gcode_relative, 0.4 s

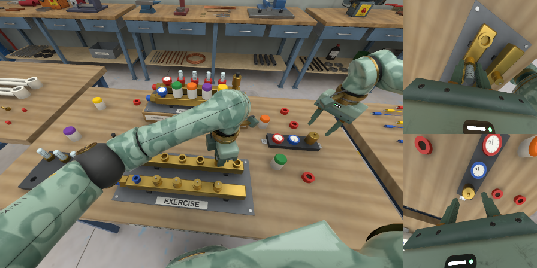R 394 -516 983, 0 1 -100, 94 35 0, 52. L 369 -134 961, 2 1 -100, -100 5 -2, 26. Base. Head -14 50. Camera 137 -19 1381, 62 -15 -77, -24 -97 0

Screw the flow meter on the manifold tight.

T2 G91 G1 X0.3 Y1.2 Z-0.2 A0.0 B0.1 C-1.5 S16.8
